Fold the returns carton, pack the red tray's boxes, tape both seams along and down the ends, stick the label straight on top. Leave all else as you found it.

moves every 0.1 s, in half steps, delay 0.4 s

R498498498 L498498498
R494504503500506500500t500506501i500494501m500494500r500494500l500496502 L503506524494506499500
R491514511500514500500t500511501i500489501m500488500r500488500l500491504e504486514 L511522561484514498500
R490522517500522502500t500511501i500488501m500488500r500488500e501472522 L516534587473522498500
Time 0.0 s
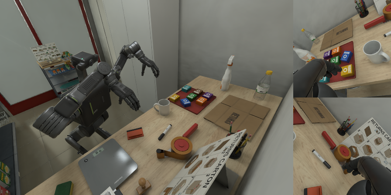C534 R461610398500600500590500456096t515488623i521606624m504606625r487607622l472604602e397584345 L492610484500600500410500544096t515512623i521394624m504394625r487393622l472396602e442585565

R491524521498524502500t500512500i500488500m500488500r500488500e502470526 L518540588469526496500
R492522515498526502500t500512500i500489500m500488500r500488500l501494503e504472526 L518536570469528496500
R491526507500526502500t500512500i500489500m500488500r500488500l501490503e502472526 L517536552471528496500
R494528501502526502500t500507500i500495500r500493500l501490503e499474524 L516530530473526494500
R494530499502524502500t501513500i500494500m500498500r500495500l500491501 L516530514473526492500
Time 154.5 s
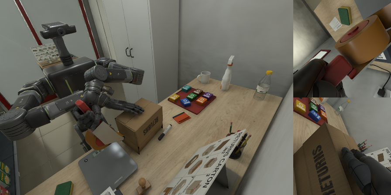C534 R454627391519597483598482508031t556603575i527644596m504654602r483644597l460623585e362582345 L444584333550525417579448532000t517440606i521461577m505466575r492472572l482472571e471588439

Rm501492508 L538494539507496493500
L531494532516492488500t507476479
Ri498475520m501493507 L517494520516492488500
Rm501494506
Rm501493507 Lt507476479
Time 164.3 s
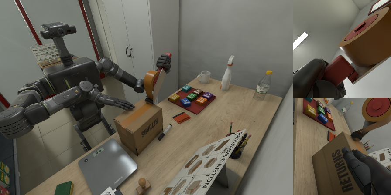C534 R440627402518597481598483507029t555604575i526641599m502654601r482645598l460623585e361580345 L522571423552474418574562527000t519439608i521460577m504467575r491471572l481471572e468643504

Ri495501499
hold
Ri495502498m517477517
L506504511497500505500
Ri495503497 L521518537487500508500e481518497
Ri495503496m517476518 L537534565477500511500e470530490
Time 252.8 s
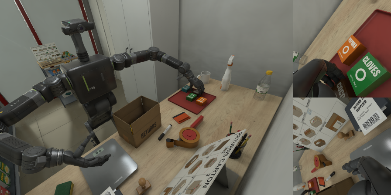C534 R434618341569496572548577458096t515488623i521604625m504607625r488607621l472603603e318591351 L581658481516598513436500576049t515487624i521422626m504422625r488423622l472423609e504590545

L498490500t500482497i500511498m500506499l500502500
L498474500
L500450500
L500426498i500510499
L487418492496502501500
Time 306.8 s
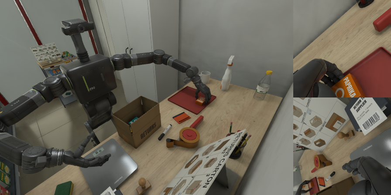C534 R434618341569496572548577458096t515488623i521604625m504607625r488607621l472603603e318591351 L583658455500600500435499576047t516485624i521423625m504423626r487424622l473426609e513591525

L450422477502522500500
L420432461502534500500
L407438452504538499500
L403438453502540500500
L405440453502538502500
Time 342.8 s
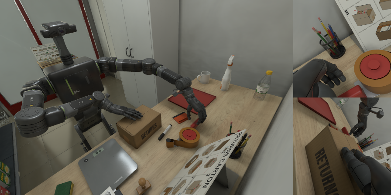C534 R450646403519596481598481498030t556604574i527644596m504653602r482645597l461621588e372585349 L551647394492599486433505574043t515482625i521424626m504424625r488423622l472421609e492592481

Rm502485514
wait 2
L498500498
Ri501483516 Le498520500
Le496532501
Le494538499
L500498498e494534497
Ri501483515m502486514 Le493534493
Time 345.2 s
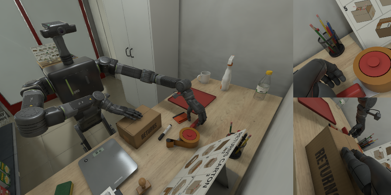C534 R450646403519596481598481498030t556604574i527644596m504653602r482645597l460621588e372585349 L551654394492599486433505574043t515482625i521424626m504424625r488423622l472421609e487611477

hold
hold
L498500500t500494500i500506500m500504501r500505500l500504500
L494500503
Ri501481516 L493500505i500506500m500505501r500505500l500504500
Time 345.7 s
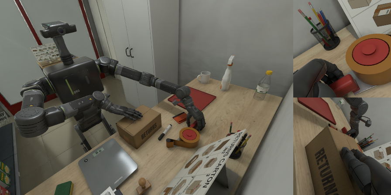C534 R450646403519596481598481498030t556604574i527644596m504653602r482645597l460620588e372585349 L551662394492599486433505574043t515482625i521424626m504424625r488423622l472421609e486614475

L493500505t500495500i500507500m500506500r500505500l500505500
Rm502488512 L495500507t501495500i500504500m500506500r500505500
L493500507i500501500m500506500r500505500l500505500
L493500507t500495500m500506500r500505500l500505500
Ri501481517 L493500505t500495500m500506500r500505500l500505500
Lt500495500i500500499m500501499r500505500l500505500
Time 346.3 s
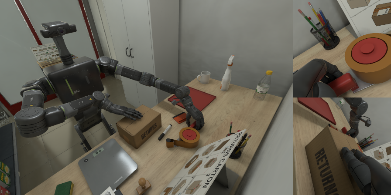C534 R450646403519596481598481498030t556604574i527643597m504653602r482645597l460621588e372585349 L550662395492599486433505574027t515474625i521433626m504432626r488431622l472428609e486615478

Lt500495500r500505500l500505500
Lt500492498i500506499m500504499r500505500l500506500
Lt502476490i499515496m500510497r500504499
Rm502488512 Lt505462480i499522493m500514495r500507497
L500500498502500498500t506459476i499523491m501513494r501508497l500503499
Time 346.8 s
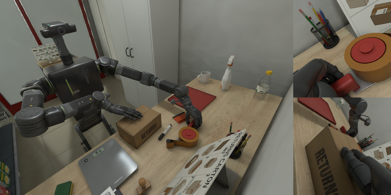C534 R450646403519596481598481498030t556604574i527644596m504653602r482645597l460621588e372585349 L549662397492599486433505574020t515469625i521432625m504436626r488437622l472435609e486615480

Rm502488511 L503494495507506491500t504471483i499521491m501508496r500504498
L507490495512512482500t502481490i499519492m500504499r500502500l501504499
Ri501480517 L509488493517518477500i500520491
Rm502488511 L509488493519518475500i502521491m500503499
L509488493519518475500t502479489i503522491m501504499r500502500l500501500
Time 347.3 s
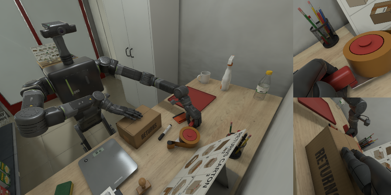C534 R450646403519596481598481498030t556604574i527644596m504653602r482645597l460621588e372585349 L549663397493599488434505575000t517449617i520442623m505449621r488446619l472441609e486615480

Ri501480517 L507490495517518475500
L505492495512512482500l499503499
Lt499478488m500503499r500502500l500504499
Rm502488512l500499500 Ll501505499
L498500500m500503498l502505499
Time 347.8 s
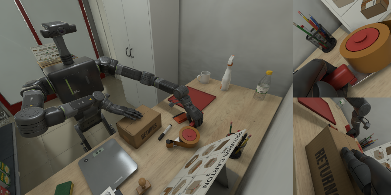C534 R450646403519596481598481498030t556604574i527644597m504653602r482645597l460621588e372585349 L552661396509600500444505583000t519451619i524443623m505452620r488447620l473441609e486613477

Lt499478488m500503498r500502499l502506498
Rm502488511l499504495
L500498500500502498500t498509501i497517492m500510492r502512492l505513495
Lt496528504m500510491r503515490l506514494
Rm502489511 Lt495536504r502515489l505511495
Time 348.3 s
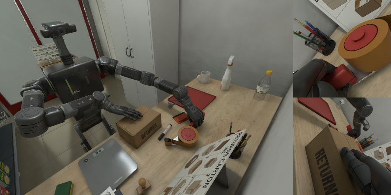C534 R450646403519596481598481498030t556604574i527644597m504653602r482645597l461618591e372585349 L552660396514599503448504585000t518451619i523443623m505453621r488449620l472441609e486612477

Lt497533502i498510494r502513488l503506497
L498498498t498522500i499505496r501512487l502504498
Lt499509500r501511487
Lt499497500r501510486
Ri501479517 Lt500492501r501509485
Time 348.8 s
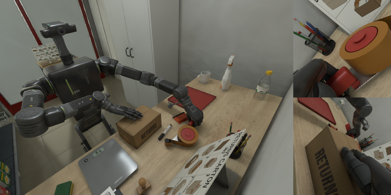C534 R450646403519596481598481498030t556604574i527644597m504653602r482645597l460620588e372585349 L553660396514599503448505586005t514480624i521459616m505463612r490465609l477455604e487613477

Li500501500r502507485
Lt500496500r502504489
Lt500498500
hold
hold
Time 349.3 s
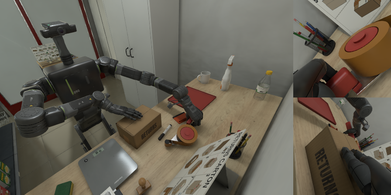C534 R450646403519596481598481498030t556604574i527643597m504653602r482645597l460621588e372585349 L552660396514599503448505586011t513489624i520463613m505463612r492481589l479458602e486613477

Li500501497m501504493r499496500l502505495
Rm502489510 Li499503496m500511487r499495500l505511490
Li499503495m500510487l504511490
Ri501480518m502490510 Li499503495m500506489l504509490
Rm502490511 Li500502496m500502493
Li500502495m500500494l504503493
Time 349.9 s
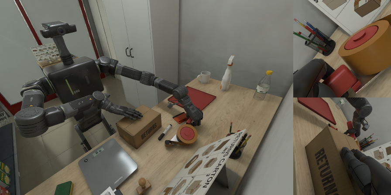C534 R450646403519596481598481498030t556604574i527643597m504653602r482645597l460621588e372585349 L553660396514599503448505586006t513486624i520464611m505466608r493481582l480461599e487613477

Ri501480517m502489511 Lt499504500i500502495m500500494l503502494
Ri501479518m502491509 Lt499508500i500501495m500500494l503501495
Lt499509500i500501495m500499494l503501495
Ri502480517m502490509 Lt499508500i500501495m500499494l503500495
Lt499505500i500501495m500499495l503500495
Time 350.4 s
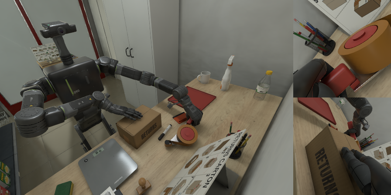C534 R450646403519596481598481498030t556604574i527644596m504654602r482645597l460621588e372585349 L552660396515599503448505586000t513486624i519469603m505474592r493478582l482472588e487613477

Ri502481517m502490510 Lt499503500i500501495m500498495l503500495
Li500500495m500498495l503500494
Lt502486500i500500495m501494499r499498496l503499495
Ri501479517 Lt504470500i500500495r499498496l503500494
Rl500499500 Lt505462498i500500495m500497502r499497496l502500494
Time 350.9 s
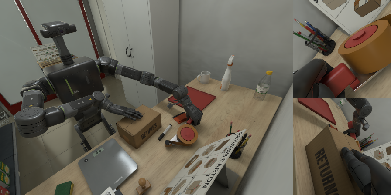C534 R450646403519596481598481498030t556604574i527644597m504653602r482645597l460621588e372585349 L552660396514599503448505586011t512498624i519470595m505473583r493478580l482473582e487613477

Lt506461493i500499495m500500492r499497496l502500494
Lt507460484i500500495m499501490r499497496l502499494
Rl499504495 Lt503460479i500502492r499498496l503499494
Rm501489510 Lt503462475i500503491m500502493r499498495l503500493
Lt504466472i500504489r498498495l503500491
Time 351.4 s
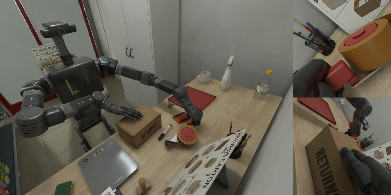C534 R450646403519596481598481498030t556604574i527644596m504654602r482645597l461620589e372585349 L552660396514599503448505586000t515471625i519469588m506467582r493476576l482473575e487613477

Lt506469472i500504489r498498495l503501490
Ri501479517m502489511 Lt506472473i500503489r497498494
Rm502488511 Lt505473476i499503490
Ri501479518
Rm502489511 Li499503489
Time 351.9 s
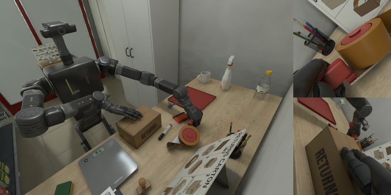C534 R450646403519596481598481498030t556604574i527644596m504653602r482645597l460620588e372585349 L553661396515599504449504586000t516445610i520462582m505465577r492473573l481472572e486613477

Rm502488512 Li499503489
Rl500502497 Lt505477480
Rm502489511 L498494498t504477479
L498492498t503476477
Ri502479518m502490511 Lt503475476
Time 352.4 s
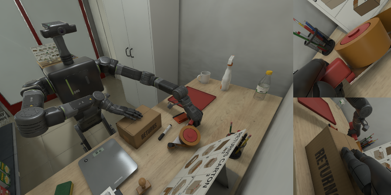C534 R450646403519596481598481498030t556604574i527643597m504653602r482645597l460621588e372585349 L553661396515599504449504586000t516440606i520461578m505465577r491473572l481472571e486613477

hold
hold
Rm502490510 L484456486500512502500
Ri501479518 L468416472504526501500
Rm502491509 L456386458504536501500t504475476
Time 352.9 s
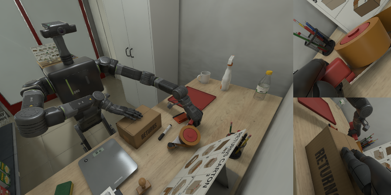C534 R450646403519596481598480498030t556604574i527644597m504654602r482645597l461620588e372585349 L552660396515599504449504586000t515440605i520461578m505465576r491473572l481472571e487612477

L452386456504538501500t504475475
L452390456502540502500
Rm501491509 L449390455500540502500
L447398453499542504500t505475475
L445400451496542503500
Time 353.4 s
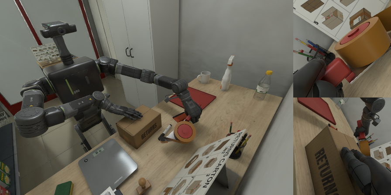C534 R450646403519596481598480498030t556604574i527644597m505654602r482645597l461620588e372585349 L546643390516599505466501594000t514440605i520461578m505465576r491473572l481472571e488606474

Rm501490509 L442406447494542503500
L442410447492542503500
L440418446490540503500
Ri501478518 L438424448488540502500
Rm502489510 L436430446486540500500
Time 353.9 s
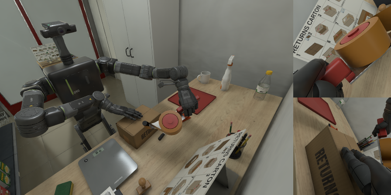C534 R450646403519596481598481498030t556604574i527644597m504653602r482645597l461621588e372585349 L534620379518598499500501600000t514440604i520461577m505465576r491473572l481473571e487595464

L436436448484540500500
Ri501478517m502490510 L432444447482538500500
L430450447482536499500
Ri501479517 L428460449479534497500e487492478
Ri501478518m501490510 L428466449477534495500
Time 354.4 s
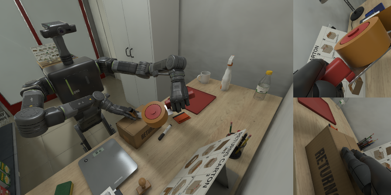C534 R450646403519596481598481498029t556604574i527643597m504653602r482645597l461621588e372585349 L519603366516598484533510594000t514440604i520461577m505465576r491473572l481473571e483586454

Rm501489511 L427472452475534493500
L423478454475532491500
Ri501477518 L421486456474530489500
L422492458474528487500
Ri501477519m501490511 L424498464474526485500
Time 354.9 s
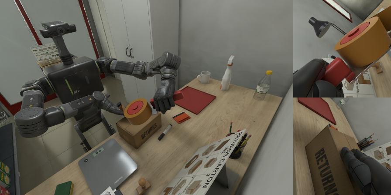C534 R450646403519596481598481498030t556604574i527643596m504653602r482645597l461621588e372585349 L501593351513591461561523576000t514440604i520461577m505465576r491473572l481473571e480585448

L421502469473524482500
L421506473475522479500
Ri501478519m501491509 L422510477474520475500
L425514482476518473500
L425516486478518473500
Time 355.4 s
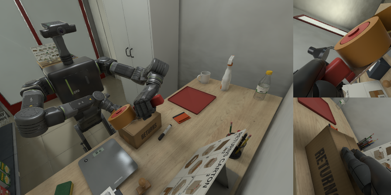C534 R450646403519596481598481498030t556604574i527643597m504653602r482645597l461621588e373585349 L485592342515580442578527557000t514440604i520461577m505465576r491473572l481473571e477595446

L428516492482516470500
Ri501478518m501490509 L431518495483514468500e497528508
Rl500499500 L433518499485512466500e500524512
Rm501490510 L434518503485512466500e499520510
Rm501490510 L434518507487510465500
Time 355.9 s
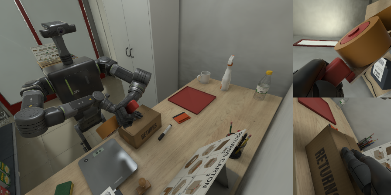C534 R450646403519596481598481498030t556604574i527644597m504654602r482645597l461621588e372585349 L467595337522562425591516539000t514440604i520461577m505465576r491473572l481472571e475606446

Ri501478518l499504495 L437518511491510465500
L439516512493508465500
Ri501477518 L444514516495506462500
L444514518497506462500
L444512522499506462500
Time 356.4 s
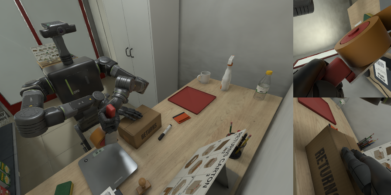C534 R450646403519596481598481498030t556604574i527644597m504653602r482645597l461619590e372585349 L451600338532542415595489530000t514440604i520461577m505465576r491473572l481472571e475611449

L445512524501504462500
L451510523503504461500
L468506515503502475500
Ri500478519
L498498502502500500500
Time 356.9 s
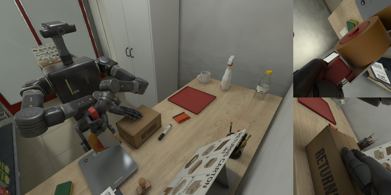C534 R450646403519596481598481498030t556604574i527643597m504653602r482645597l461621588e373585349 L438603342540527413587459527000t514440604i520461577m506465576r491473572l481472571e474611448

hold
L502498500502500500500
L509498507
Ri501478518 L523496521500500500500
L533494532501498496500
L535494532510494486500
